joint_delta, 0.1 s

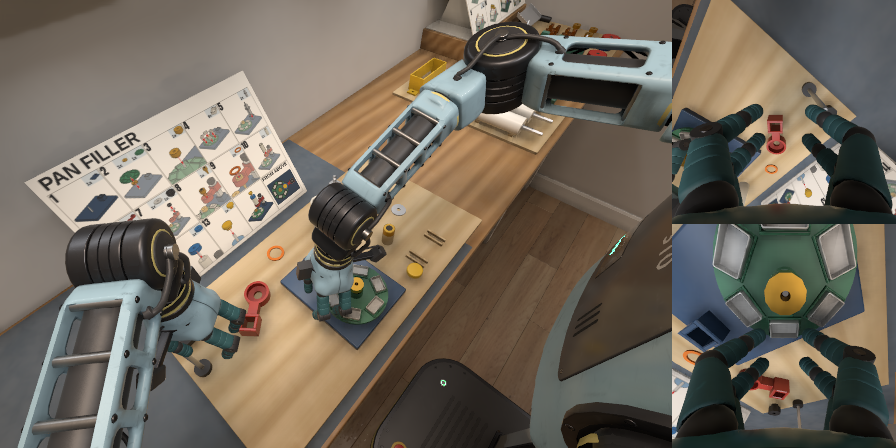R joints 83 4 -106 89 -103 64 119, 407 100 59, 10 16 -98, -88 48 -1, 37, tips 19 -26 131, 19 27 131, -19 26 131, -19 -26 131. L joints 55 58 -56 106 -106 98 81, 459 276 135, -1 0 -100, 78 62 -1, 43, tips 18 30 131, 19 -29 131, -19 -29 131, -19 29 131. Torso joints 717. Base. Camera 204 262 608, 43 -43 -79, -74 -67 -3

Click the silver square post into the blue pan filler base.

R512503508507515509456497t500502500i500498500m500497500r500502500 L500500500500500500500501t500500500i500500500m500500500r500500500 B500500500
